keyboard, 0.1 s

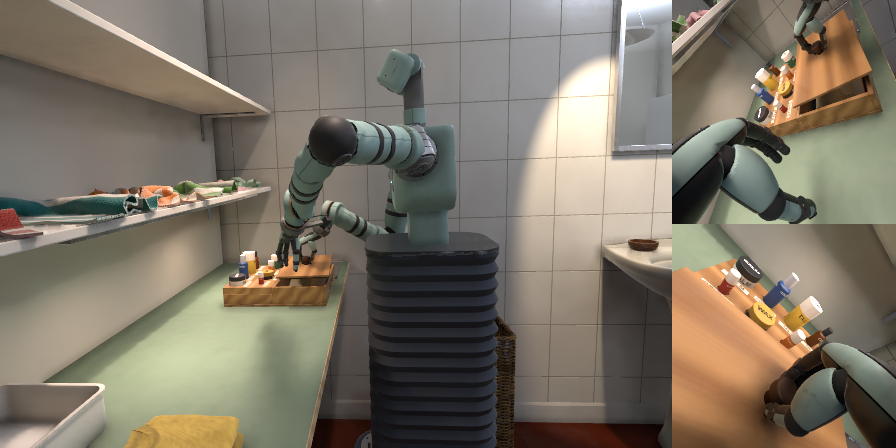R -116 327 1439, -2 100 6, -95 -3 30, 10, tips 12 27 103, 15 53 105, 3 47 105. L -136 262 1114, 0 100 0, 56 0 -83, 52, tips 12 -7 105, 18 -72 106, 3 -72 106. Base. Camera 438, -1 14 99, 100 4 0

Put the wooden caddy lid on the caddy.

R> f2 s4 x10
